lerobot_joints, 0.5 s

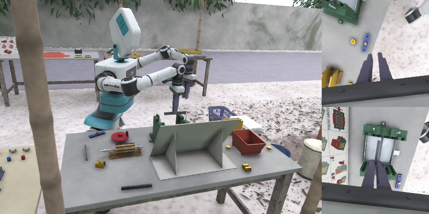R joints 102 40 -84 87 -81 104 -161, 502 -222 206, 0 0 -100, -49 87 0, 7. L joints 117 9 -110 66 121 -88 110, 527 48 211, 0 0 -100, -85 52 0, 16. Torso joints 291. Base. Camera 689 -1500 748, -19 91 -37, 97 23 5
{"right_j1.pos": 102.0, "right_j2.pos": 40.0, "right_j3.pos": -84.2, "right_j4.pos": 86.8, "right_j5.pos": -81.3, "right_j6.pos": 104.0, "right_j7.pos": -161.2, "right_grip.pos": 5, "left_j1.pos": 117.4, "left_j2.pos": 9.3, "left_j3.pos": -110.2, "left_j4.pos": 66.5, "left_j5.pos": 120.6, "left_j6.pos": -88.0, "left_j7.pos": 110.2, "left_grip.pos": 12, "t1.pos": 290.8, "forward.pos": 0.0, "left.pos": 0.0, "turn_left.pos": 0.0}

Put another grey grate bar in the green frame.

{"right_j1.pos": 101.0, "right_j2.pos": 40.3, "right_j3.pos": -84.5, "right_j4.pos": 87.6, "right_j5.pos": -82.0, "right_j6.pos": 103.0, "right_j7.pos": -161.5, "right_grip.pos": 0, "left_j1.pos": 117.4, "left_j2.pos": 9.3, "left_j3.pos": -110.2, "left_j4.pos": 66.5, "left_j5.pos": 120.6, "left_j6.pos": -88.0, "left_j7.pos": 110.2, "left_grip.pos": 12, "t1.pos": 290.9, "forward.pos": 0.0, "left.pos": 0.0, "turn_left.pos": 0.0}
